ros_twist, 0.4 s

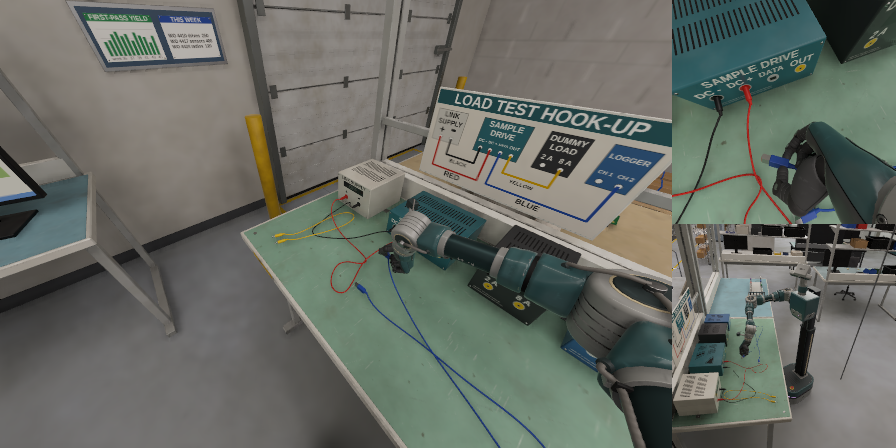R 638 45 69, 22 66 -72, 27 -75 -60, 1, tips 18 35 106, 19 58 108, 7 45 63, -10 43 56, -22 42 51. Base. Head 20 40. Camera 135 27 610, 72 26 -64, 34 -94 0

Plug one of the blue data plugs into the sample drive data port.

twist: {linear: {x: 0.076, y: -0.049, z: 0.004}, angular: {x: 0.63, y: 0.17, z: -0.73}}
gripper: {position: 0.000}
thumb: {thumb_x: 0.000, thumb_y: 0.003, thumb_z: 0.000}
index: {index_x: 0.000, index_y: -0.003, index_z: 0.001}
middle: {middle_x: 0.000, middle_y: 0.000, middle_z: 0.000}
ring: {ring_x: 0.000, ring_y: 0.000, ring_z: 0.000}
little: {little_x: 0.000, little_y: 0.000, little_z: 0.000}
cmd_vel: {linear: {x: 0.000, y: 0.000}, angular: {z: 0.000}}
head: {pan: 0.00, tilt: 0.00}
